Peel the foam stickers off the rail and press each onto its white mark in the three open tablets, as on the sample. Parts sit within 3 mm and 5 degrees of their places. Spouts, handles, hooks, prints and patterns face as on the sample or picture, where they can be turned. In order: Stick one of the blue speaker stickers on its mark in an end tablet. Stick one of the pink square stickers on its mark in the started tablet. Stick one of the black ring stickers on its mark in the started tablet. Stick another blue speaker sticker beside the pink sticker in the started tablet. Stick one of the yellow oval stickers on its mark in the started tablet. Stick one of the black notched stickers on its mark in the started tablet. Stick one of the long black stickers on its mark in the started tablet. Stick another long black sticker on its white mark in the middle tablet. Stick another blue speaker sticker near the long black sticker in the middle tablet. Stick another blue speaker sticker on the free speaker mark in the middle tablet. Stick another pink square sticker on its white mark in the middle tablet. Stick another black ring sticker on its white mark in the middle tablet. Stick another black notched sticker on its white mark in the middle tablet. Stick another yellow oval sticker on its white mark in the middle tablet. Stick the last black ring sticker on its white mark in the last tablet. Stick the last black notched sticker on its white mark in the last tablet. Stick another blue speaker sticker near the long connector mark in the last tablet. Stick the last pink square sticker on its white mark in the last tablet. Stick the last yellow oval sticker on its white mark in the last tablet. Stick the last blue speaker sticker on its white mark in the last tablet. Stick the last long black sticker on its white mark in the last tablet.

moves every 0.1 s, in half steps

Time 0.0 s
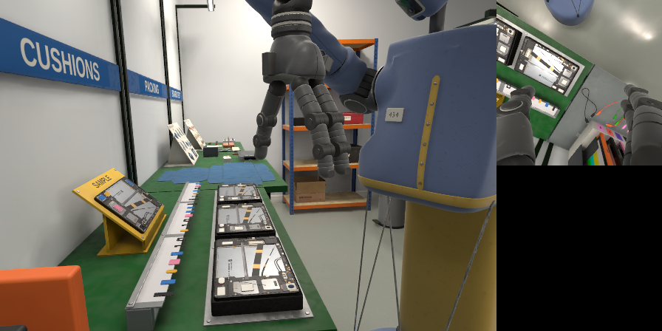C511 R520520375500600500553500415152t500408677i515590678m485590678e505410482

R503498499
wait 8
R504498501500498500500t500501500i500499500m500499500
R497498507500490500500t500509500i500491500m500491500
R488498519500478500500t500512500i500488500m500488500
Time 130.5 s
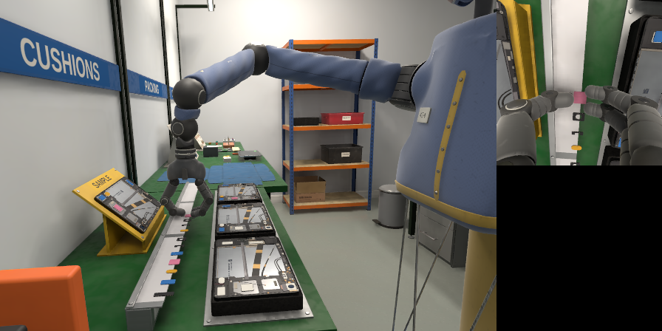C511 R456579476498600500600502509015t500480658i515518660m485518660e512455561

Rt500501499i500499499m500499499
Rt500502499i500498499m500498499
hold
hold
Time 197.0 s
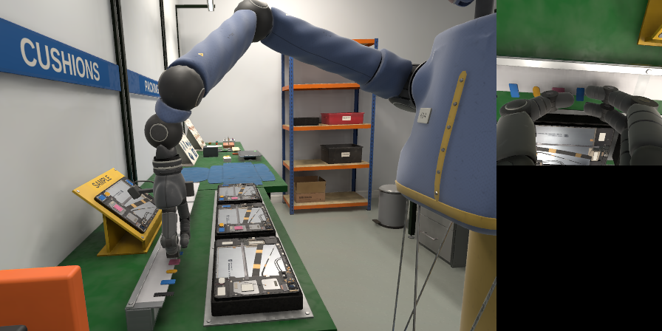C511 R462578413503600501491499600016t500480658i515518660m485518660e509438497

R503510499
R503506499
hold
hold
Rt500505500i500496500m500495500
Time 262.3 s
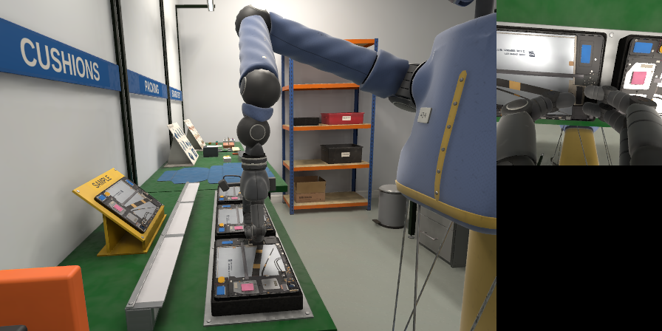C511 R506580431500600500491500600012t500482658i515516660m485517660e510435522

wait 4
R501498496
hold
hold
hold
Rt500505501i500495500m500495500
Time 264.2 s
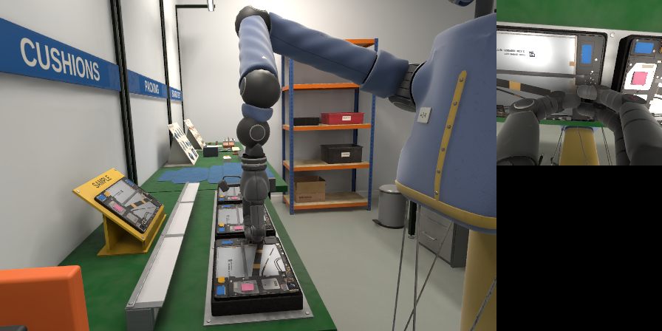C511 R506580431500600500491500600000t500491658i515506659m485506659e510435522

R503508499
R501512498
R501518498
R501520498
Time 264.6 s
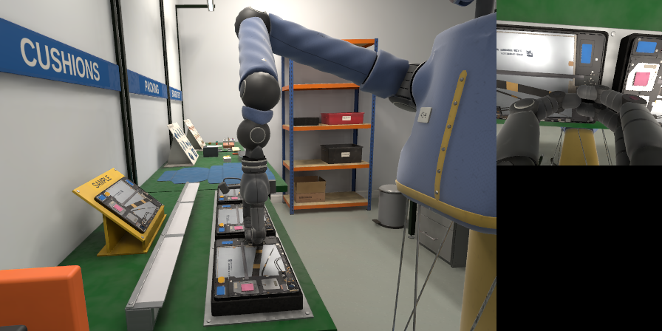C511 R506582431500600500491500600000t500491657i515506658m485506658e509436522

R501520498
hold
hold
R501500498t500498503i500503504m500503504
R503484499t500486510i500516510m500515510
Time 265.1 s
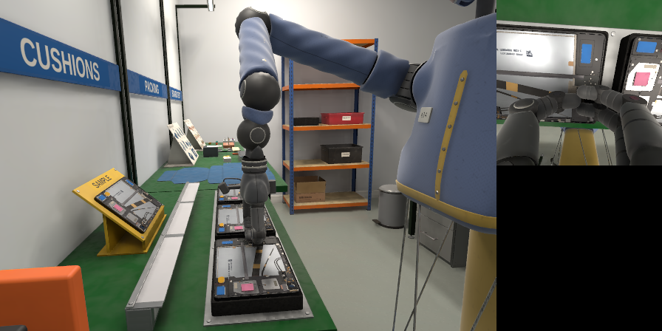C511 R506582431500600500491500600000t500491657i515506658m485506658e509436522

R502472501t500473513i500528514m500528513
R502462507t500472511i500528509m500528509
R502442516t500479505i500524506m500524506
R501420524i500514503e529448540
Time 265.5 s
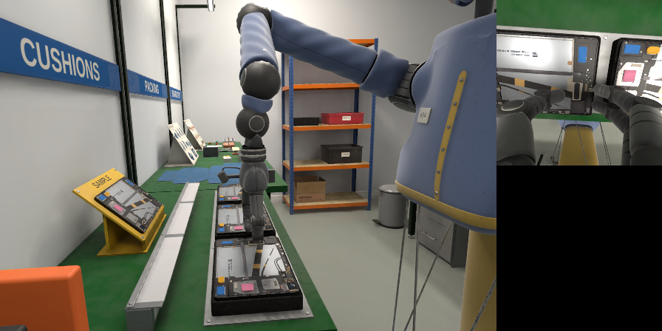C511 R506573433500600500491500600053t500461671i515536672m485537671e512431526

R499402530i500507502m500507502e539436548
R498392532e543436554
R499398530t500498500e541444549
R499414525e536454540
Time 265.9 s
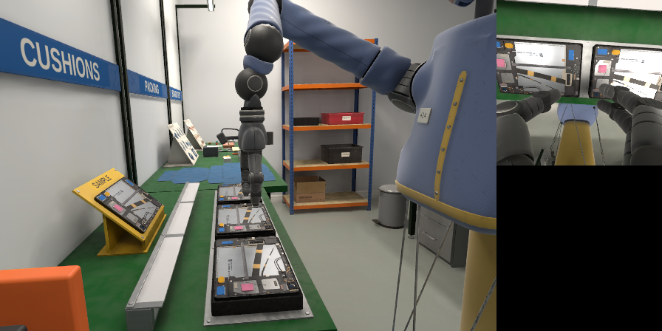C511 R505551440499600500491500600065t500456671i515543674m485543673e522416537

R500438517e526468527
R501462509e516482515
R501482503
hold
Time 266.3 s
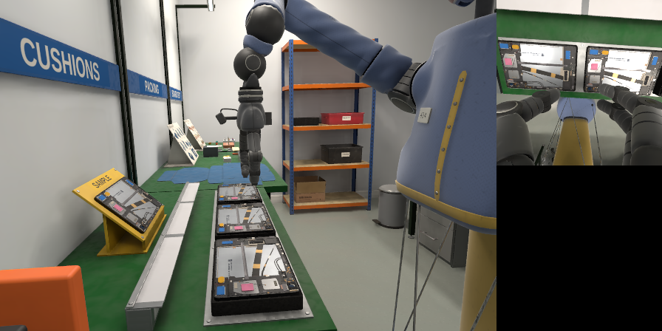C511 R505542443500600500491500600066t500455672i515543674m485544673e527411541

hold
hold
hold
hold
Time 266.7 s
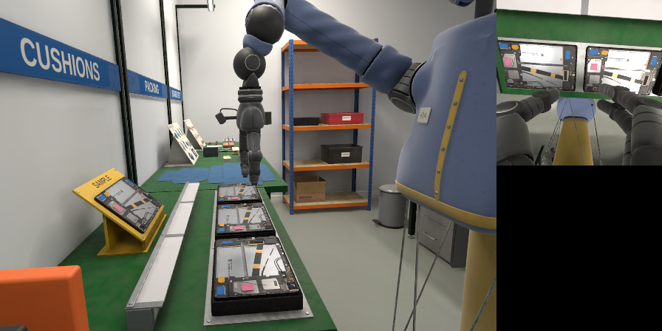C511 R505542443500600500491500600066t500455672i515543674m485544673e527411541

hold
hold
hold
hold
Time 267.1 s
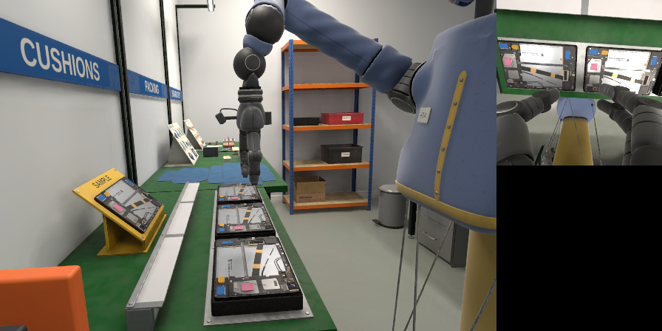C511 R505542443500600500491500600066t500455672i515543674m485544673e526411541

done
